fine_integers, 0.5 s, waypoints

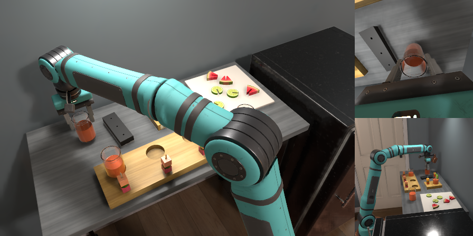R 656 467 967, 0 0 -100, -20 98 0, 57. Base. Camera -83 330 1625, 69 -18 -70, -29 -96 -5
65580,46736,96658,3176,-31255,-43,5719,0,0,0

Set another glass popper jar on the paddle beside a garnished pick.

63088,43514,100555,3177,-31272,-66,5114,-16,0,0
